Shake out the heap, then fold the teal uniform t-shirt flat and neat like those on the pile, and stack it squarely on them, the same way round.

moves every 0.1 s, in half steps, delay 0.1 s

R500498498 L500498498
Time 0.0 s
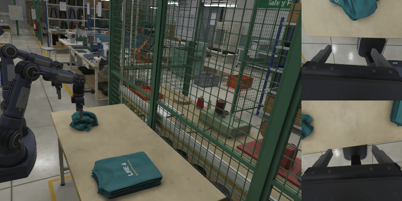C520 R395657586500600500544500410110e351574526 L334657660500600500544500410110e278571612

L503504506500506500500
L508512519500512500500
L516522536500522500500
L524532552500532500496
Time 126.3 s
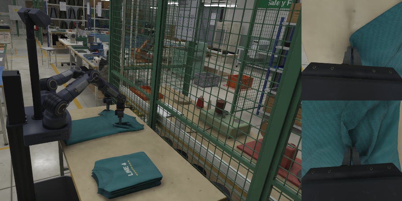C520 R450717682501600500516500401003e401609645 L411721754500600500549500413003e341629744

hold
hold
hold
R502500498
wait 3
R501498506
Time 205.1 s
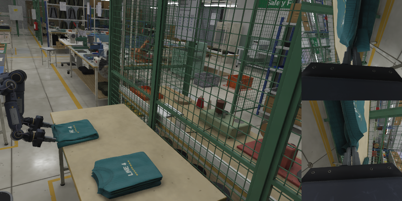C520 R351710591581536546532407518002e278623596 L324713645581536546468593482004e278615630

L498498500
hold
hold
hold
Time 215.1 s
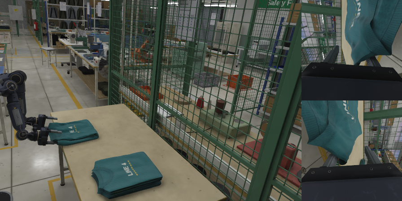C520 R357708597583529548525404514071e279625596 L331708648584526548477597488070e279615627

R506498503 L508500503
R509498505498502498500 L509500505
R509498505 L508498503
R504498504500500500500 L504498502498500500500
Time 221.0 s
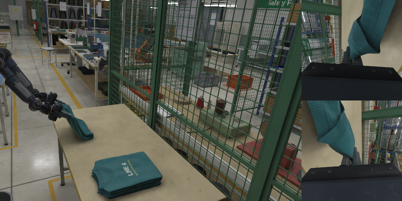C520 R375669607576549543543413524006e280580572 L347669657576549543457587476007e256577623

R517456506495500509500 L513456509495500511500e492484463
R515456508495498509500 L513456509495500509500e498486450
R515454506495498509500 L513454509495500509500
R513454505493500509500 L511456507495500509500
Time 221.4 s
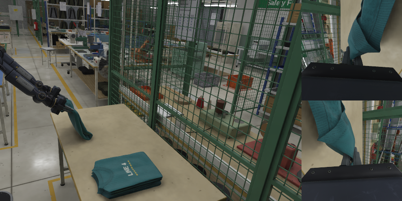C520 R379660609572555542548417527006e284573562 L351660660572556541451583473007e255573613

R511454505493500509500 L509454505495498509500
R507452505495500509500 L507452505495498509500
R506452501497500508500 L506450503495500509500
R504452504495500509500 L505452506495500509500
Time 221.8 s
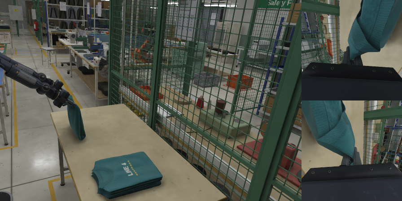C520 R382650610568562539554421531006e287569551 L353650661568562539446578469007e258576595

R504452504495500509500 L503452506497500508500
R504450504497500508500 L503454506497500508500
R504450502497500506500 L503452506495498507500
R502450502495500507500 L500450504495498507500
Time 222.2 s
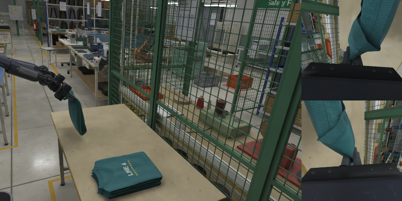C520 R384639610564567537558426533006e290567543 L355639662564567537441574467007e260579591

R500452502495500509500 L498452502497500508500
R500454500497500506500 L498454502497500506500
R500458500497500506500 L500460502495500507500
R498468500 L498468502
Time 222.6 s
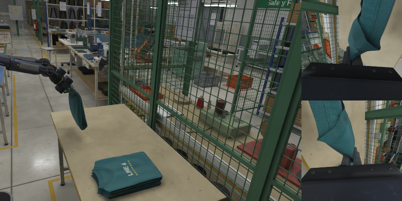C520 R384630611561572535562430536006e291567540 L355629662560572535438570464007e260579591

R498478500498500502500 L496478502498500504500
R498486500 L496486500498500502500
R498494498
hold
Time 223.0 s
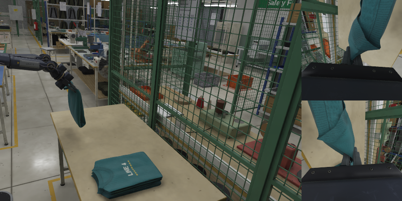C520 R384626611559573534563432536006e291567540 L355625663559573534436568463007e260579592

hold
hold
hold
hold
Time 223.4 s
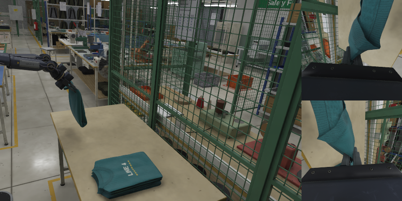C520 R384626611559573534563432536006e291567540 L355626663559573534436568463007e260579592

hold
hold
hold
hold
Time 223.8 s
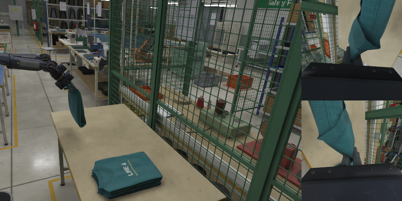C520 R384626611559573534563432536006e291567540 L355626663559573534436568463007e260579592

hold
hold
hold
hold
hold
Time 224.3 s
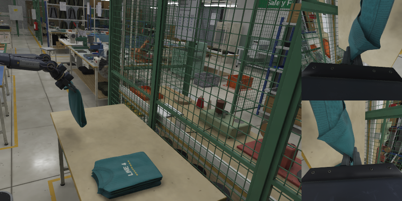C520 R384626611559573534563432536006e291567540 L355626663559573534436568463007e260579592

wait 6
B500499500
B502495500
B505489499
B508482498
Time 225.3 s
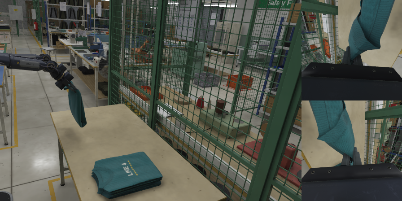C520 R385625610559573534563432536006e293567538 L356625662559573534436568463007e262579591

B510475498
R500498496 B513469497
B515464496
B517458496
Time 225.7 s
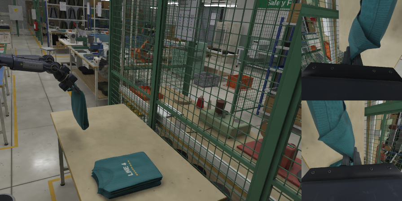C520 R396626600560573533564432536006e305567529 L368626653559573534436568464007e274579582

B519452496
B521448495
B523444495
B524442495
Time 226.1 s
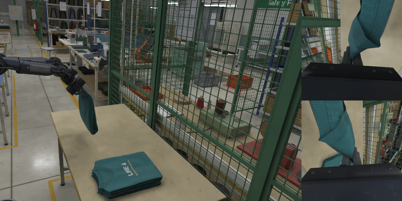C520 R415626583560573533564432535006e323567513 L387626636559573533436568465007e293579566

B525439494
B526437494
B527434494
B527433494
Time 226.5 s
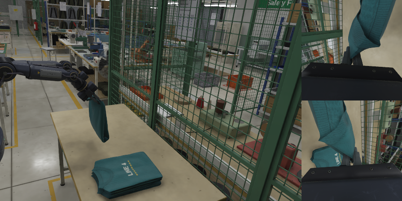C520 R439626562561573531565432534006e346567492 L412625615560573532435568466007e318579546

B526435494
B526436494
B526438494
B526438494
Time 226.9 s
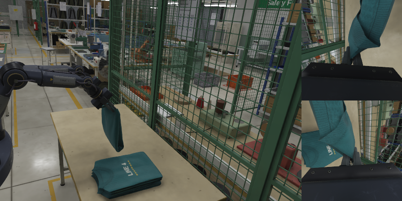C520 R463626538561573530565432532006e369567470 L438625592561573531434568467007e342579525

B524441495
B522445495
B521448495
B519454496
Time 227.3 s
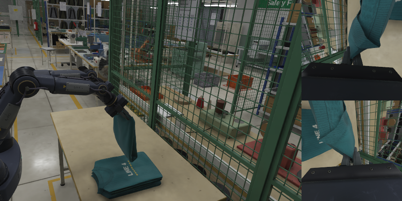C520 R485626517562573530566432531006e389567452 L460626571561573530434568468007e362579506

B517458496
B514465496
B513469497
B510476498
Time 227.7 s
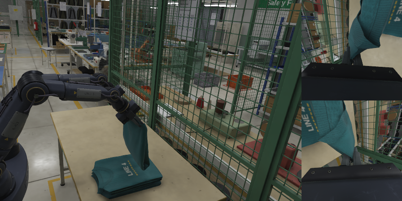C520 R500626502562573529566432531006e402567439 L475626557561573529433568469007e375579494

B507483499
B505489499
hold
hold
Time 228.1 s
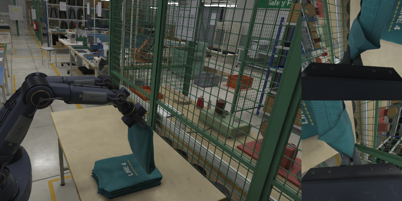C520 R505626497562573529566432530006e406567435 L481625551561573529433568469007e380579490

hold
hold
hold
hold
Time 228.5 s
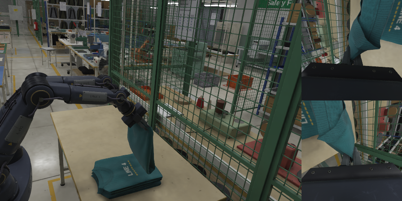C520 R505626497562573528566432530006e406567435 L481625552562573529433568469007e380579490

hold
hold
hold
hold
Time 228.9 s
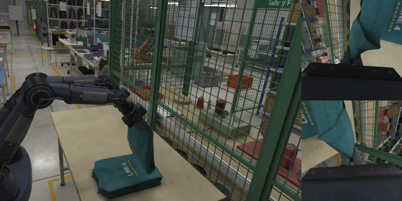C520 R505626497562573528566432530006e406567435 L481626552562573529433568469007e380579490

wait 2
R504498504 L502498504
R511498509 L509498509
R518500514500498500500 L518500514500498500500
R522502516 L520502518
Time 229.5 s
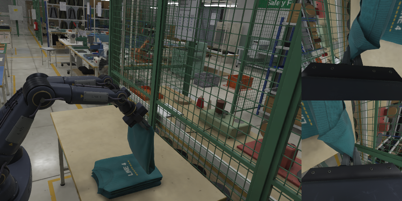C520 R507626499562573529566432531006e408569437 L483626553561573529433568469007e382581492

R524502515500498500500 L520502516
R522502516500498500500 L520502516500498500500
R520502514500498500500 L518502516
R520502514500498500500 L518504514
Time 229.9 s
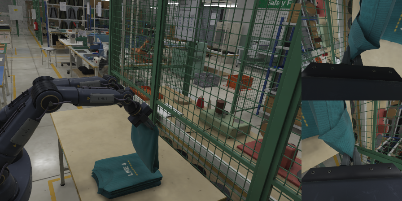C520 R513627502561573530566432532006e413573440 L488626557561573530434568468007e387585496

R517504512500498500500 L516506514500498498500
R517504512 L516506514
R515508510 L513508513
R515512508500498500500 L513510511
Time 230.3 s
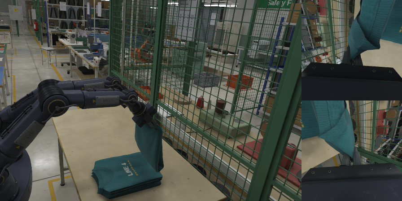C520 R518628505561573530566432532006e418578443 L492628560561573531435569468007e390589500

R515514508 L513514511
R515520508 L513520513
R513524509 L511524511
R511526507 L509526509
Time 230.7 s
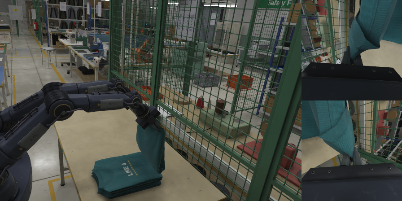C520 R521632507561573531566432533006e421583445 L496632563561573531435568467007e393593503

R506524503 L507526505
R502524502 L500526504
R496522498500500498500 L494522501
R489520495 L489520495
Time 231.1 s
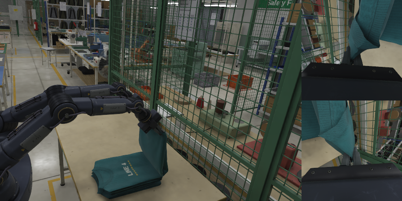C520 R523638508561573531565432533006e423584446 L498638564561573531435569467007e395596503

R483520494502500498500 L483520494502500498500
R481520490 L479520492
R477518489500500498500 L477518489
R475518491500500498500 L475518489500500500500
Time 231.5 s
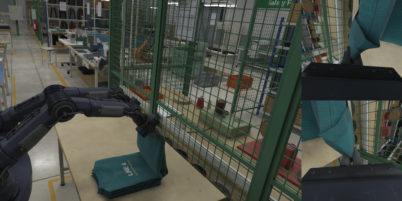C520 R520643506562572531564431532006e420581444 L494643562562572531436570468007e393593499

R475518491502500498500 L475518491500500498500
R477518491 L477518492
R477516491500500498500 L477518491502500500500
R479516490 L477516492502500498500
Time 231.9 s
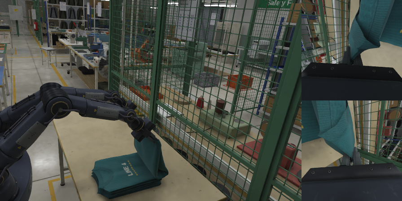C520 R515648505563571532563429532006e417578444 L490648560563571531437571468007e390590495

R477518491 L477516491
R477516491502500498500 L477516491
R477514491 L477516491502500500500
R477514491 L477514491502500498500e488484499
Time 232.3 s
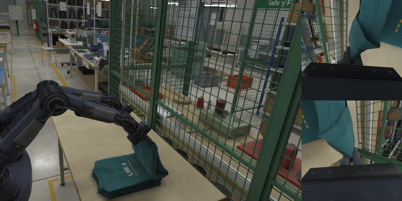C520 R511652503564569533562428531006e414575444 L485652558564570532438572469007e388587493

R479514490500500498500 L477512491e488484503
R481510492 L479510492
R483508494 L485508494500500500500
R487504495 L487506495
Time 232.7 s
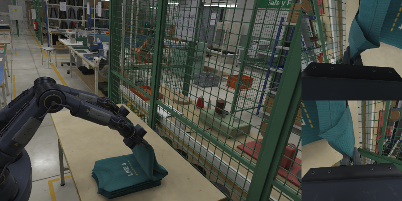C520 R507655501565569533561427531006e412574445 L481655557565569532438573469007e385584494

R494502497
hold
R498498500502500500500
hold
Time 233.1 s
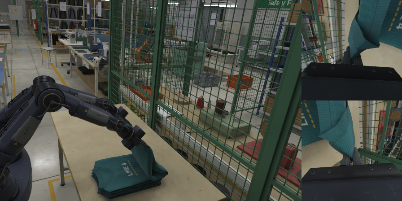C520 R506655501565569533561427531006e411574445 L480655556565569532438573469007e385583494

R496498498
hold
hold
L498498500502500498500
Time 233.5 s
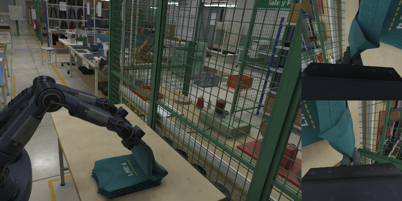C520 R506655500565568533561427531006e411574445 L480655556565569532438573469007e385583494

hold
hold
L496498498
hold
hold
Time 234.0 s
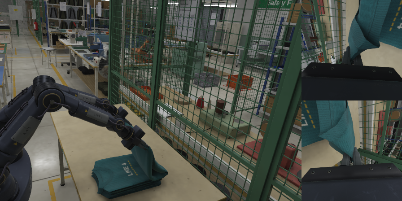C520 R506655501565568533561427531006e411574445 L480655556566568533439573470007e384583494

hold
R494502497500502498500 L492504499
R487508493 L485510496
R479514492500500498500 L479514492500500498500
